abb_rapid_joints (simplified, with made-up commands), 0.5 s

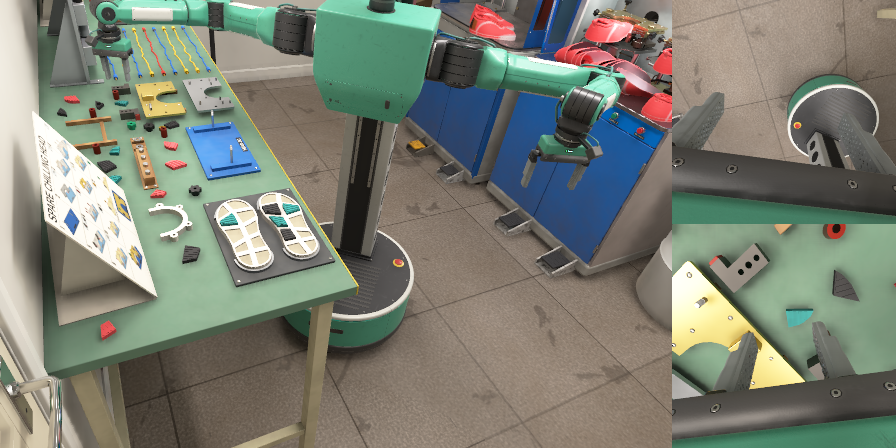R joints 106 126 -96 87 81 -97 -51, 138 -828 977, 1 1 -100, 21 -98 -1, 53. L joints 104 103 -92 125 -86 101 -141, 345 526 1054, 0 0 -100, 29 -96 0, 110. Torso joints 646. Base. Camera 1475 225 1700, -76 -15 -63, -27 96 9
T_ROB_R: MoveAbsJ [105.9,125.8,-95.5,87.4,81.2,-97.2,-50.7], v10, fine, tool0;
T_ROB_R: g_MoveTo 53.2;
T_ROB_L: MoveAbsJ [103.5,103.0,-91.7,124.7,-85.9,101.3,-140.8], v10, fine, tool0;
T_ROB_L: g_MoveTo 110.0;
Set_torso [646.0];
Set_base [0.0,0.0,0.0];

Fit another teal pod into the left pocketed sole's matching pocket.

T_ROB_R: MoveAbsJ [109.0,125.9,-105.1,80.8,79.3,-88.7,-54.8], v200, fine, tool0;
